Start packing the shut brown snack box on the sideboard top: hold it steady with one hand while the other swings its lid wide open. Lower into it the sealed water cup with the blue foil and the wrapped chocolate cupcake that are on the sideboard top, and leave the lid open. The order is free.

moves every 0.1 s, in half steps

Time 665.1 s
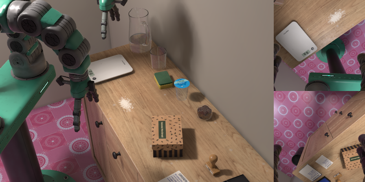C538 R452733514500600500528500596126t500425646i512574647m488574647e393649532 L466725639500600500472500404126t500575645i512426647m488426647e407641656

hold
R503504503500502498500t500506500i500494500m500494500 L503504497498502500500
R511508507501508494500t500512500i500489500m500489500 L511512490494508499500
R519518513501516488500t500511500i500489500m500489500 L521524481490516499500
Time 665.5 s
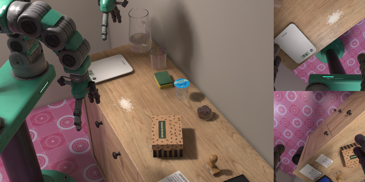C538 R453735515503600501532499595114t500434646i512565647m488565647e393649532 L468727637500600497468497405126t500575645i512426647m488426647e409641657

R529528522501524482500t500509499i500490499m500490499 L533536469484522498500
R542538531505534474500t500507500i500496500m500496500 L544550456476530496500
R553546536509542465500t500506500i500496500m500496500 L553562445471538493500
R559556542512548460500t500499500i500499500m500499500 L561572439468544490500
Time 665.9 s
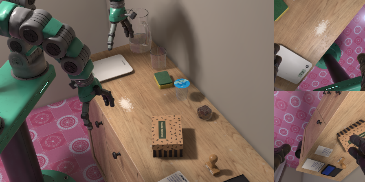C538 R464744522523597501554486583099t500442646i512558647m488558647e391651535 L478739627500598480446483418126t500575645i512426647m488426647e421648663

R565560545515550456500t500503502i500492501m500492501 L566576436464546487500
R566562548520550455500t500498500i500498500m500498500 L568578435463544482500
R566564548524550455500t500502500 L566580434464544480500
R566564548528548454500t500512500i500493500m500493500 L566576434465542477500
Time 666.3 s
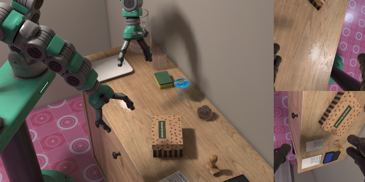C538 R479757532552585501571455554096t500442646i512555647m488555647e392658539 L493755612499589455420473447126t500575645i512426647m488426647e440664670

R566564548530546454500t500501499i500500499m500500499 L567578432463540474500
R563562545532544457500t500504500i500497500m500497500 L567580432462540472500
R561562544534538457500t500496499i500503500m500503500 L565580432462538470500
R550552538530530462500 L563578438467532469500
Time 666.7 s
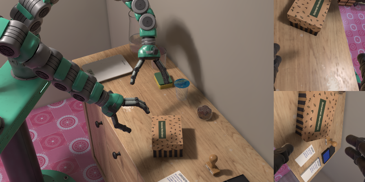C538 R493770542575566500565426518090t500446646i512553647m488553647e400673536 L507771597498575433404480480126t500575645i512426647m488426647e456689672

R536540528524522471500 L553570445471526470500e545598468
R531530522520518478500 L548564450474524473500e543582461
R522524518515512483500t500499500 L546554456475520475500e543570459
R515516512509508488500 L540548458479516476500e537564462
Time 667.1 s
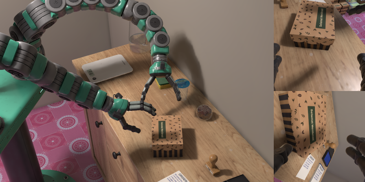C538 R499775546583556499556417502093t500444646i512554647m488554647e405688529 L516782588497562422400494498126t500575645i512426647m488426647e466708663

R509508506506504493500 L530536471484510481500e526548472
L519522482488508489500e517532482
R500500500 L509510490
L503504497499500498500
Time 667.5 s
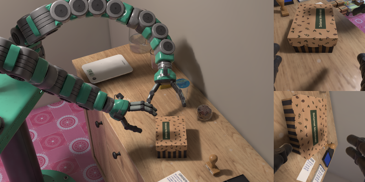C538 R500776546585553498553415499093t500444646i512554647m488554647e405691527 L521788583498556417400503505126t500575645i512426647m488426647e471716658

hold
hold
R506514500 L509506490
R515528500500502500500 L522514479e521510472
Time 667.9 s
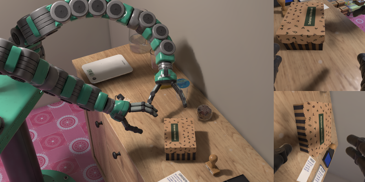C538 R501778546585553498553415499093t500444646i512554647m488554647e406692526 L522788582498556417400504505126t500575645i512426647m488426647e471717657

R521542499 L538524466500502500500e533526451
R523548498500504500500 L548528457
R523544498 L543530451500502498500
R521536499e524540496 L534526457
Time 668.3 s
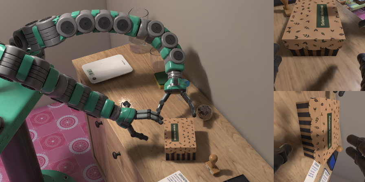C538 R506788546585553497553415498093t500444646i512554647m488554647e413700526 L531794573496556417400504507126t500575645i512426647m488426647e479725645

R519532497 L520524464
R519524499 L506524467
R513510499 L500522469
L499520471500500500500
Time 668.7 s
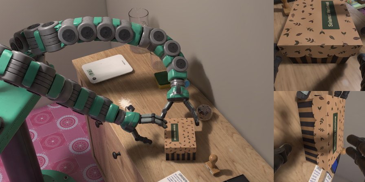C538 R509792546585553497553415498093t500444646i512554647m488554647e417706526 L533799566496556417400504507126t500575645i512426647m488426647e481731638

L501520473
L500520477
L498512485
hold
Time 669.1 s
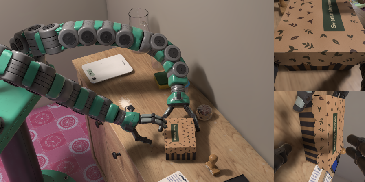C538 R509792546585553497553415498093t500444646i512554647m488554647e417706526 L533802562496556417400504507126t500575645i512426647m488426647e481734634

hold
Lt500497500i500503500m500503500
L500502500t500492500i500509500m500509500
Lt500488500i500512500m500512500
Lt500489500i500510500m500510500
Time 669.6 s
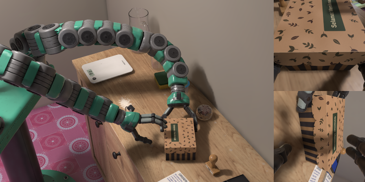C538 R509792546585553497553415498093t500444646i512554647m488554647e416706526 L533803562496556417400504507113t500566646i512436647m488436647e481734634

Lt500499501i500500501m500500501
Lt500497502i500502502m500500501
L500500502t500494503i500505502m500503502
L491500504t500494502
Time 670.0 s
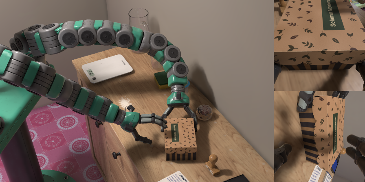C538 R509792546585553497553415498093t500444646i512554647m488554647e416706526 L533803562496556417400504507112t500565647i512435647m488437648e481734634

L482500508t500492501i500508501m500506501
L472500513
L465498516
L465498514
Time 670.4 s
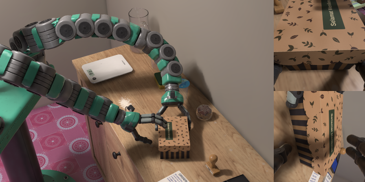C538 R509792546585553497553415498093t500444646i512554647m488554647e416706526 L526803565497556417400504507110t500564646i512436647m488438648e478730638

L477500511
L486500505
hold
hold
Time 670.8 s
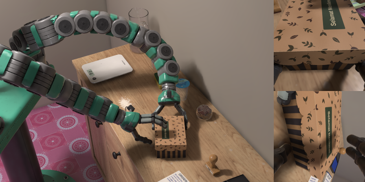C538 R509792546585553497553415498093t500444646i512554647m488554647e416706526 L524803566497556417400504507110t500564646i512436647m488438648e477728641

hold
R509502498
R519500497
R524500496
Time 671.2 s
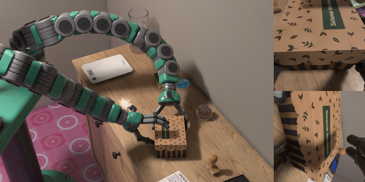C538 R512792545585553497553415498093t500444646i512554647m488554647e418706526 L524803566496556417400504507110t500564646i512436647m488438648e477728641

R522498495
R516486496
R507474498
R502466499t500502500 L498500501
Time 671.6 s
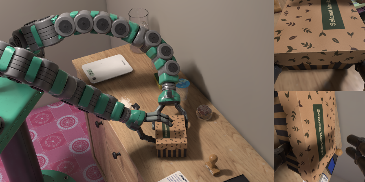C538 R514788545584554497553416498096t500441645i512554647m488554647e419704528 L524803566497556417400504507110t500563647i512436647m488437648e477728641

R502462499t500503500
R504454499t500504500
R507444498 Lt500495501i500508502m500506501
R515438498t500505501
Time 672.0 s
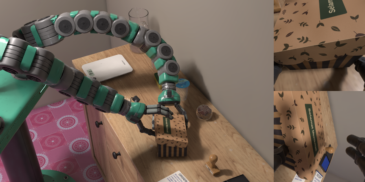C538 R515778544584553497553415498095t500442645i512554647m488554647e417695531 L524802566497556417400504506110t500563647i512435647m488438648e477728641

R527436499t500505501
R540436498t500506501
R548440498t500501500 Lm500504500
R555446495t500499500
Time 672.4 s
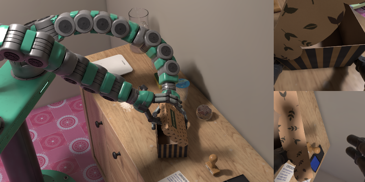C538 R524764544584554497554416498091t500446646i512554647m488554647e419685538 L524803566496556417400504507110t500565646i512436647m488439648e477728641

R561456497t500498500
R569462497499500498500
R570474499
R574480494
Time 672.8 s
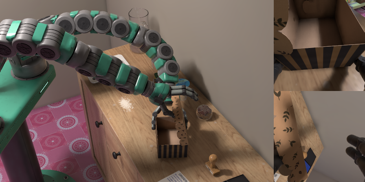C538 R539757544584554497554416498093t500444646i512554647m488554647e427683545 L524803566496556417400504507110t500565646i512436647m488439647e477728641

R574492494
R574504494
R573516496
R570530493
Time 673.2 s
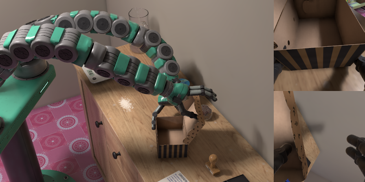C538 R554758543584554497554416498093t500444646i512554647m488554647e440690550 L524803566496556417400504507110t500565646i512436647m488439647e477728641

R559538494
R545534495
R528530495
R516516496
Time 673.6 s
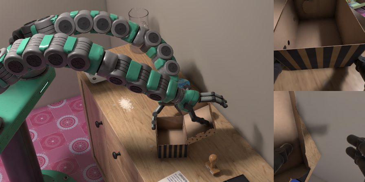C538 R564767543584554497554416498093t500444646i512554647m488554647e449700551 L524803566496556417400504507110t500565646i512436647m488439647e477728641

hold
hold
hold
R494484500 Lt500495501i500505501m500503501
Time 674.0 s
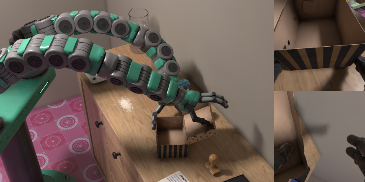C538 R564767543585553497553415498093t500444646i512554647m488554647e449701550 L524803566496556417400504507110t500565646i512436647m488439647e477728641

R485466500 Lt500498500i500502500m500501500
R477450500502500500500 Lt500501500i500499500m500499500
R475440502507502504500 Lt500501500i500499500m500499500
R474430506516508510500 Lt500502500i500498500m500498500
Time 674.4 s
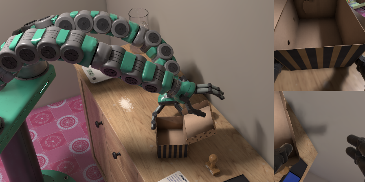C538 R559754543584554497554416494093t500444646i512554647m488554647e444692551 L524803566496556417400504507114t500567646i512434647m488437647e477728641

R471420509524512519500 L500496502t500502500i500498500m500497500
R470410511533518525500 L501488513t500506500i500494500m500494500
R470404513536522528500 L502478525t500507500i500493500m500491500
R470414511535520525500 L503468538
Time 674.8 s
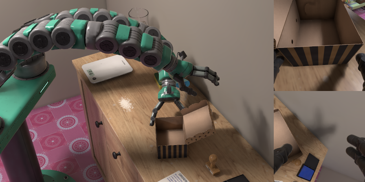C538 R554737546575566499563428471093t500444646i512554647m488554647e439680553 L524800569497556417400504507126t500573646i512428647m488430647e476725643

R475428508529518522500 L507462545501496502500t500497500i500504500m500503499
R483450504520514518500 L521460547509488506500t500488500i500511500m500511500
R489468503514510512500 L532458543514480512500i500512500m500511500
R494482500 L542460544518470517500t500490499i500511499m500511499
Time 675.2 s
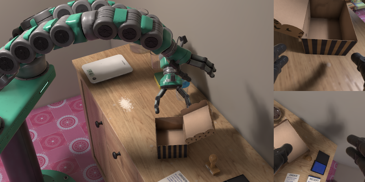C538 R549725547566575503567443453093t500444646i512554647m488554647e440676550 L529790580502562421400498495108t500563646i512438647m488438647e476716651

L550464546524462519500t500493500i500510500m500510500
L552466540526458519500t500494500i500505500m500504500
L548470531524456519500t500495500i500504500m500503500
L547476525523452516500t500503500i500503500m500503500
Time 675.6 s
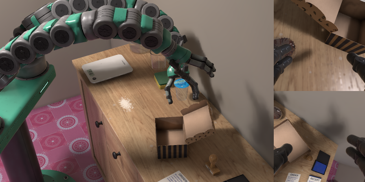C538 R549725547566575503567443453093t500444646i512554647m488554647e440676550 L540784588515576437408487463093t500556646i512446647m488446647e475704650

L544482522523450514500t500503500i500502500m500501500
L539486516522450512500t500498500m500501500
L539490510518450509500i500503500m500502500
L536496503517448506500t500497500i500501500m500501500
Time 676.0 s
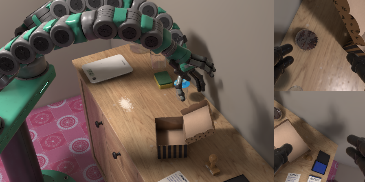C538 R549725547566575503567443453093t500444646i512554647m488554647e440676550 L550781592528586457429488430091t500555646i512448647m488448647e475697642

L533500498517448506500t500498500i500502500m500501500
L531504491516446504500i500499500m500499500
L528508487514446502500
L521512481513454499500
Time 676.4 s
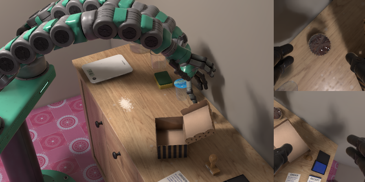C538 R549725547566575503567443453093t500444646i512554647m488554647e440676550 L556782591537590479462495408090t500554646i512448647m488447647e474697628

L516516479511462497500i500499500
L508518484507472498500
L505510489505480497500
L503502495
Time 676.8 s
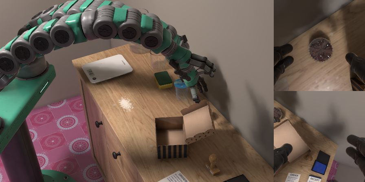C538 R549725547566575503567443453093t500444646i512554647m488554647e440676550 L558785588541591492480500402090t500554646i512447647m488447647e474702618

hold
hold
hold
L498512500
L496528499t500497500i500503500m500502500
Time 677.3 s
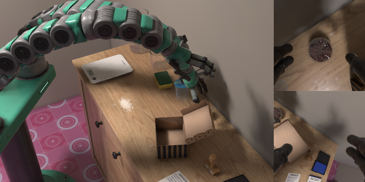C538 R549725547566575503567443453093t500444646i512554647m488554647e440676550 L558787588542590492480500402090t500554646i512447647m488447647e474702617

L499540498t500495500i500505500m500504500
L501544496m500504500
L507544498i500504500m500505500
L511540499t500498500
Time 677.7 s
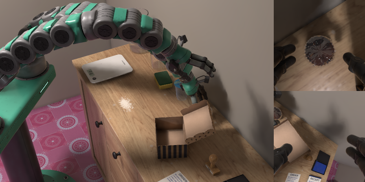C538 R549725547566575503567443453093t500444646i512554647m488554647e440676550 L559796587542591492480501402081t500550646i512452647m488452647e476707616

L511536499
L509530498t500501500i500502500
L505516497t500497500i500504500m500504500
Lt500501500i500501500m500501500
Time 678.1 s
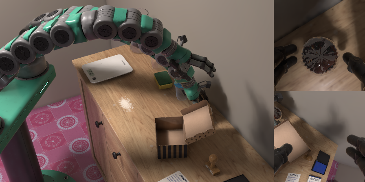C538 R549725547566575503567443453093t500444646i512554647m488554647e440676550 L560801587542591492480500402078t500549646i512454647m488454647e478713616

L500498500t500496500i500502500m500503500
Lt500498500i500503500m500502500
Lt500493500i500508500m500508500
Lt500490500i500512500m500512500
Lt500490500i500511500m500512500
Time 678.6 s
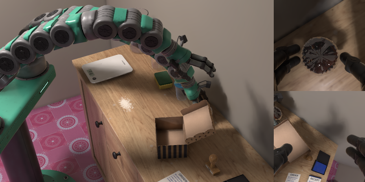C538 R549725547566575503567443453093t500444646i512554647m488554647e440676550 L560801587542590492480500402064t500542646i512462647m488461647e478713616

Lt500490500i500505500m500505500
Lt500495500i500504500m500505500
Lt500495500
Lt500497499i500502500m500502500
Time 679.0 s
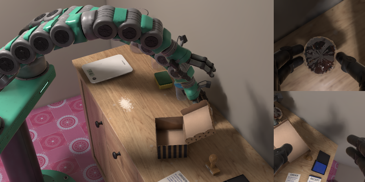C538 R549725547566575503567443453093t500444646i512554647m488554647e440676550 L560801587542590492480500402054t500537646i512466647m488466647e478712616

Lt500494498i500504499m500504499
hold
Lt500494499m500505499
Li500504499
hold
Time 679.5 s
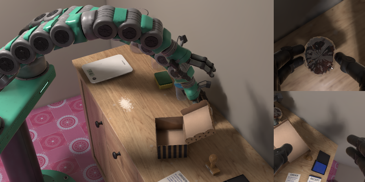C538 R549725547566575503567443453093t500444646i512554647m488554647e440676550 L560801587542590492480500402050t500534645i512468646m488467647e478713616

Li500504500
hold
hold
L500490500t500493499i500505499m500506499
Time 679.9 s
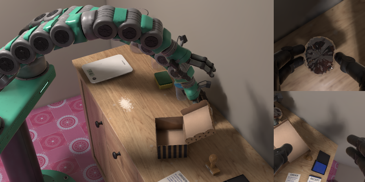C538 R549725547566575503567443453093t500444646i512554647m488554647e440676550 L560801587542591492480500402050t500534645i512468647m488467647e478713616

L500474500
L499456504i500505499
L496446507t500493499i500505499m500506499
L486438521500502502500t500494499
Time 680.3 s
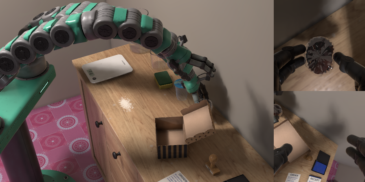C538 R549725547566575503567443453093t500444646i512554647m488554647e440676550 L560791588542590491480500402046t500532645i512470646m488469646e476707617

L474434537500504502500m500505499
L464426544500506500500t500496500i500504500m500504500
L454424544501508502500i500503500m500503500
L445426523501510502500t500497500
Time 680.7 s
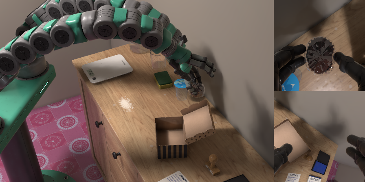C538 R549725547566575503567443453093t500444646i512554647m488554647e440676550 L553777596542590489475500403047t500533646i512470647m488469647e468691625

L435436498501510502500m500503500
L435450463501512502500t500497500i500502500m500502500
L436474436501512504500
L445490418501510502500t500498499
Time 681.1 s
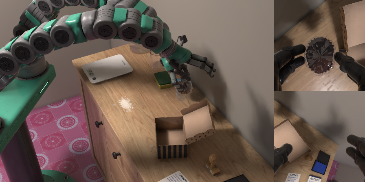C538 R549725547566575503567443453093t500444646i512554647m488554647e440676550 L537766587540590486467500406049t500534646i512469647m488468647e457679623

L453502410500510502500
L462516406500508502500t500497499
L468522405500506500500t500494499i500504499m500504499
L474526407500506500500t500491499i500506499m500506499
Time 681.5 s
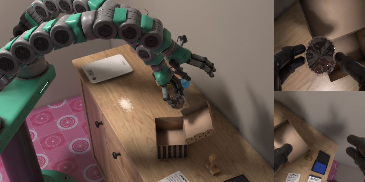C538 R549725547566575503567443453093t500444646i512554647m488554647e440676550 L529769567539591484462501408049t500534646i512469647m488468647e452682609

L478530408500506500500i500507499m500507499
L482534411498504500500i500505499m500506499
L483532415498504500500t500495499m500504499
L486524434498504500500t500496499
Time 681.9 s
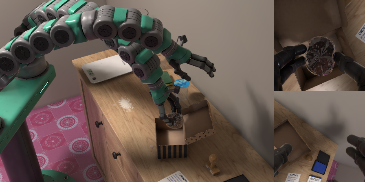C538 R549725547566575503567443453093t500444646i512554647m488554647e440676550 L526776548538591483459500409045t500532646i512471647m488470647e451690597

L491518454t500497499i500502499
L496510476i500502500m500502500
L498504491t500497500
Li500502500
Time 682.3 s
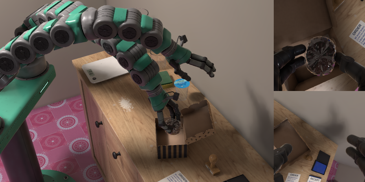C538 R549725547566575503567443453093t500444646i512554647m488554647e440676550 L525778543538591482458500409048t500534646i512469647m488469647e451694593

hold
Lt500497499
hold
hold
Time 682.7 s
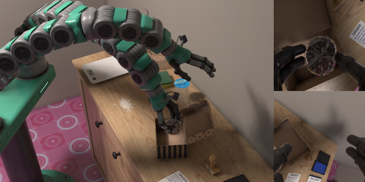C538 R549725547566575503567443453093t500444646i512554647m488554647e440676550 L525778543538591482458500409049t500535646i512469647m488469647e451694593

L500502500t500495499
L500514500t500493499i500504499m500504499
L500528500i500505499m500505499
L499542498
